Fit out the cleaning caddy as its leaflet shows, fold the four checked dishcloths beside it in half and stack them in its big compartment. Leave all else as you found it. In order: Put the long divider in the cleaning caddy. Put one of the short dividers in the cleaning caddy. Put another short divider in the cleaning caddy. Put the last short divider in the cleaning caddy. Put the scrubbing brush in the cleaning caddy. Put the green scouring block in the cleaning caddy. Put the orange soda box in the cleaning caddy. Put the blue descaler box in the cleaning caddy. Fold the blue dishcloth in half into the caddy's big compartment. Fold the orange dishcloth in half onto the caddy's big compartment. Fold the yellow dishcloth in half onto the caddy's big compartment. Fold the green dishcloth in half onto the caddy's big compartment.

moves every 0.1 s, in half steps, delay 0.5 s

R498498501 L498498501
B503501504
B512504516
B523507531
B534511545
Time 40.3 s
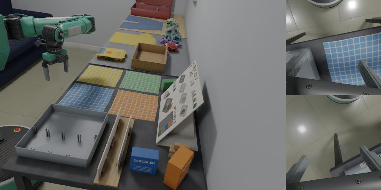C532 R352646422499600501550500586110e283604363 L405645505500600500550500586110e424600595

B543515556
B549517565
B552518570
B552519571
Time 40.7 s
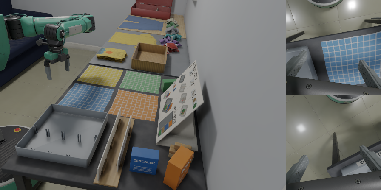C532 R361646424500600501546499589110e296604362 L410644509500600500546500589110e426600600

B551519568
B546517562
B539514553
B530510541
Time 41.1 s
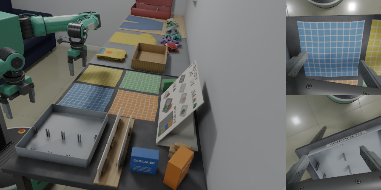C532 R401646437499600501529500596110e347604364 L433645530499600500529500596110e430600622

B519506526
B508502511
hold
hold
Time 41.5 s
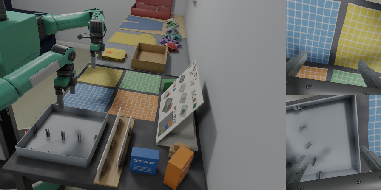C532 R436646459499600500511500599110e397604377 L450645556499600499510501599110e430600646

hold
hold
hold
hold
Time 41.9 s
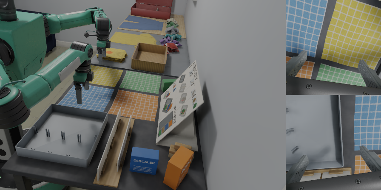C532 R444646465499600500506500600110e409604381 L453645563500600499506501600110e429600652

hold
R504500495500506500500
R512500489500512500493
R519502482500518500500
